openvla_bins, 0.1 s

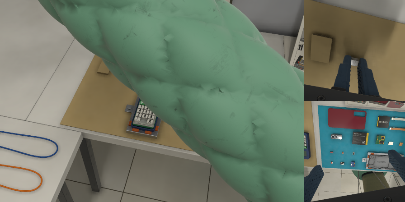R 417 -180 613, -2 64 77, 100 -5 6, 110. L 13 -119 917, -2 64 77, 98 18 -13, 13. Base. Camera 1458, 2 -64 -77

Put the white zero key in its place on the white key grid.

128 128 128 128 128 128 255 127 127 115 128 128 128 25 128 128 128
